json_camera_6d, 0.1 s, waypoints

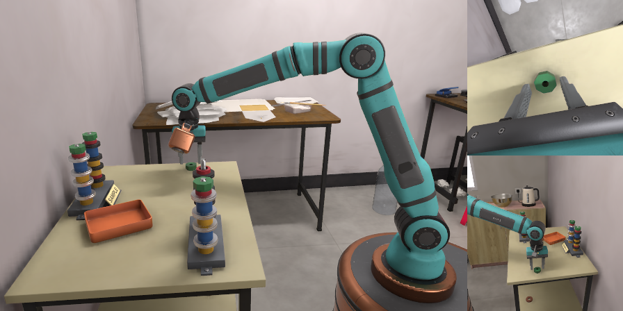R -152 16 1249, 1 93 36, 100 -3 5, 53. Camera 489, -1 -94 -35
{"arm": {"position": [-0.152, 0.016, 1.249], "rotation": [-0.061, -0.354, 0.933, 0.998, -0.029, 0.054], "gripper": 0.053}}

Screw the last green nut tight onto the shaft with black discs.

{"arm": {"position": [-0.152, 0.031, 1.255], "rotation": [-0.050, -0.350, 0.936, 0.999, -0.024, 0.044], "gripper": 0.053}}
